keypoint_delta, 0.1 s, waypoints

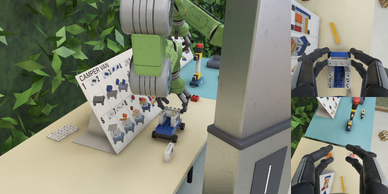R 147 369 1406, 10 82 56, 98 0 -18, 32, tips 18 -24 147, 18 24 147, -18 24 147, -18 -24 146. L 113 532 1126, 13 94 32, 92 0 -38, 51, tips 18 34 146, 18 -34 146, -18 -37 146, -18 36 147. Base. Camera 629, 0 40 92, 100 0 0

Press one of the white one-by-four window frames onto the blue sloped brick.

R499500500502501500502501500t500500500i500500500m500500499r500500500 L499497500505499497497499501t500500500i500500500m500540487r500460487 B500500500
